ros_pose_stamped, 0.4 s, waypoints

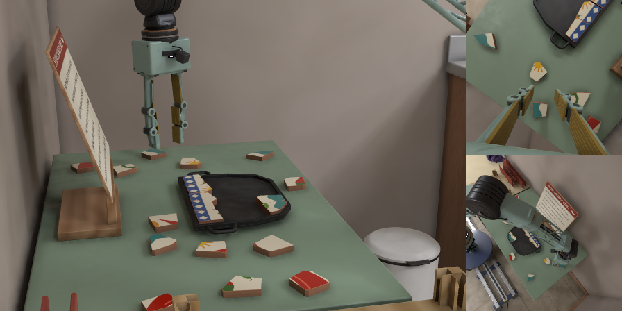R 953 -19 72, -3 1 -100, 16 99 0, 59. Base. Camera -219 1145 539, 61 -74 -30, -77 -63 -1
pose: {position: {x: 0.9534, y: -0.0190, z: 0.0719}, orientation: {x: -0.082, y: -0.997, z: -0.002, w: 0.015}}
gripper: {position: 0.0591}
base: {forward: 0.0000, left: 0.0000, turn_left: 0.000}

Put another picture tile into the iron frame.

pose: {position: {x: 1.0289, y: -0.0362, z: 0.0586}, orientation: {x: -0.045, y: -0.999, z: 0.000, w: -0.001}}
base: {forward: 0.0001, left: 0.0000, turn_left: 0.000}
